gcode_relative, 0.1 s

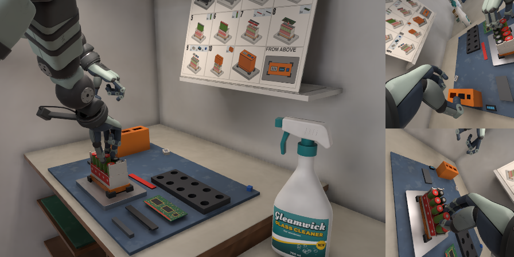R 438 31 107, 1 4 -100, 80 60 3, 15, tips 11 25 105, 19 52 105, 5 52 105, -9 36 46. L 544 263 186, 0 0 -100, -70 71 0, 31, tips 12 -9 91, 13 -70 92, 5 -37 62, -8 -34 55. Base. Camera 192 -672 378, 55 79 -28, 81 -58 -2

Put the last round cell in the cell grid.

T1 G91 G1 X0.7 Y0.1 Z6.7 A0.0 B0.0 C0.0 S17.6
T1 M100 (thumb) 0.0 -2.1 0.1
T1 M100 (index) 0.0 2.3 0.1
T1 M100 (middle) 0.0 2.5 0.2
T2 G91 G1 X0.0 Y0.0 Z0.0 A0.0 B0.0 C0.0 S31.5
